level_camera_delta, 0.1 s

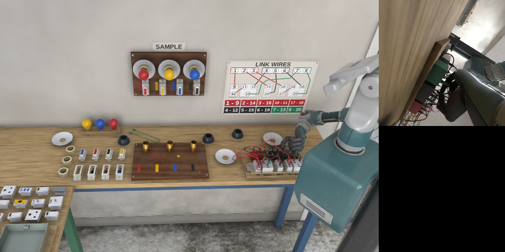R 450 998 1098, -93 18 -31, 32 3 -95, 0, tips 17 38 107, 19 54 109, 6 45 62, -10 43 56, -22 41 51. Base. Camera 1916, 2 63 78, 100 -3 0

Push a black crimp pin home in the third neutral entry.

R500499500497500499500t505526479i506475477m500500500r500500500l501499500 B500500500
